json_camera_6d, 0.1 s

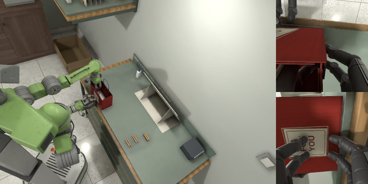R -352 67 1425, 79 -36 50, -22 59 77, 40, tips 18 -35 147, 18 22 148, -18 20 147, -18 -35 147. L -342 -43 1468, -15 56 81, -58 -72 39, 0, tips 19 6 146, 18 -7 146, -18 -7 146, -18 6 146. Base. Camera 2108, 15 -57 -81
{"right": {"position": [-0.352, 0.067, 1.425], "rotation": [0.570, 0.721, -0.393, -0.217, 0.594, 0.775], "gripper": 0.040, "thumb": [0.018, -0.035, 0.147], "index": [0.018, 0.022, 0.148], "middle": [-0.018, 0.020, 0.147], "ring": [-0.018, -0.035, 0.147]}, "left": {"position": [-0.342, -0.043, 1.468], "rotation": [-0.801, 0.411, -0.435, -0.580, -0.715, 0.390], "gripper": 0.000, "thumb": [0.019, 0.006, 0.146], "index": [0.018, -0.007, 0.146], "middle": [-0.018, -0.007, 0.146], "ring": [-0.018, 0.006, 0.146]}, "base": [0.000, 0.000, 0.000]}

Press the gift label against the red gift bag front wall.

{"right": {"position": [-0.352, 0.060, 1.412], "rotation": [0.570, 0.721, -0.393, -0.171, 0.573, 0.802], "gripper": 0.042, "thumb": [0.018, -0.034, 0.147], "index": [0.018, 0.024, 0.147], "middle": [-0.018, 0.023, 0.146], "ring": [-0.018, -0.035, 0.147]}, "left": {"position": [-0.343, -0.041, 1.470], "rotation": [-0.802, 0.408, -0.436, -0.577, -0.716, 0.392], "gripper": 0.000, "thumb": [0.019, -0.015, 0.133], "index": [0.018, 0.026, 0.125], "middle": [-0.018, 0.024, 0.126], "ring": [-0.018, -0.024, 0.127]}, "base": [0.000, 0.000, 0.000]}
